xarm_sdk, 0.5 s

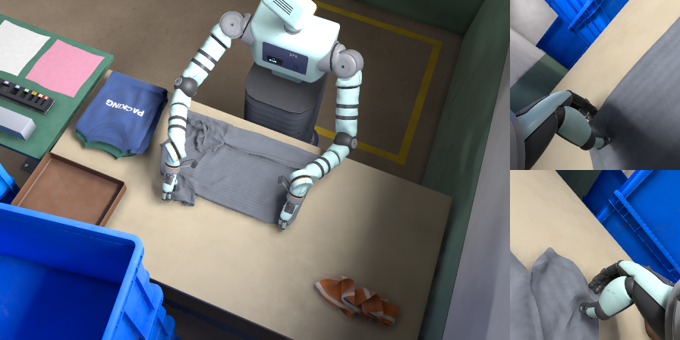R 696 -228 815, -1 0 -100, 100 0 -1, 26, tips 12 19 105, 18 58 105, 3 58 105. L 627 221 814, 0 0 -100, -100 0 0, 27, tips 12 -17 105, 18 -57 106, 3 -58 105. Base. Camera 1420 324 2671, -45 -14 -88, -37 93 5
right.set_servo_cartesian([695.9, -228.2, 814.9, -179.6, -0.2, 90.2])
right.set_gripper_position(278)
right.move_thumb(12.3, 18.8, 104.5)
right.move_index(17.7, 57.7, 105.3)
right.move_middle(3.4, 57.8, 105.3)
left.set_servo_cartesian([627.1, 220.6, 813.5, 179.9, 0.0, -90.3])
left.set_gripper_position(290)
left.move_thumb(12.5, -17.3, 104.9)
left.move_index(17.5, -57.0, 105.6)
left.move_middle(3.1, -57.8, 105.1)
base.move(0.0, 0.0, 0.0)

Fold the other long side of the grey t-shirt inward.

right.set_servo_cartesian([696.7, -228.7, 811.0, -179.7, -0.2, 90.1])
right.set_gripper_position(107)
right.move_thumb(13.0, 27.1, 104.7)
right.move_index(17.7, 48.4, 105.4)
right.move_middle(3.4, 48.4, 105.4)
left.set_servo_cartesian([628.2, 221.2, 809.5, 180.0, 0.1, -90.3])
left.set_gripper_position(95)
left.move_thumb(12.2, -27.1, 104.0)
left.move_index(17.5, -45.8, 104.7)
left.move_middle(3.2, -48.4, 105.2)
base.move(0.2, -0.1, 0.0)
